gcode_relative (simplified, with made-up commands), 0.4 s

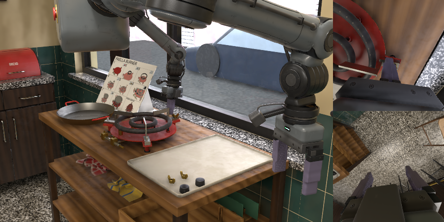R 336 -519 1117, 0 0 -100, 0 -100 0, 94. L 410 548 932, -13 -5 -99, 93 35 -14, 0. Base. Camera -124 -1126 1484, 28 91 -30, 95 -30 -1

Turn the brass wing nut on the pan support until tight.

T2 G91 G1 X2.8 Y7.6 Z6.4
